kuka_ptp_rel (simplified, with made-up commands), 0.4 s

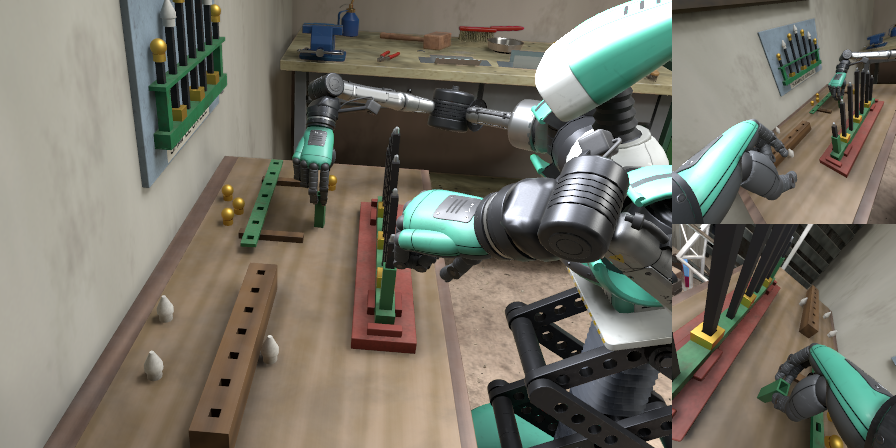R joints 96 45 -67 82 109 -80 -50, 588 -150 83, -1 0 -100, 9 100 0, 16, tips 15 31 124, 24 62 125, 6 62 125, -10 40 63, -21 39 56. L joints 121 100 -70 102 132 -83 -13, 419 388 278, 3 -42 -91, -84 48 -25, 13, tips 15 -27 124, 15 -67 126, 6 -44 74, -10 -40 66, -21 -39 60. Torso joints 129. Base. Camera 497 935 615, 5 -88 -48, -100 -8 5

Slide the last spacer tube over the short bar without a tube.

R: PTP_REL {A1 2.82, A2 -0.46, A3 0.82, A4 -0.63, A5 1.08, A6 -2.80, A7 1.37}
R: GRIP(0.4)
R: SET_index({index_x -0.2, index_y -1.2, index_z -0.4})
R: SET_ring({ring_x 0.1, ring_y 0.0, ring_z -2.5})
R: SET_little({little_x 0.1, little_y 0.5, little_z -2.7})
L: PTP_REL {A1 0.04, A2 0.05, A3 0.04, A4 0.01, A5 0.03, A6 -0.05, A7 0.00}
L: GRIP(12.5)
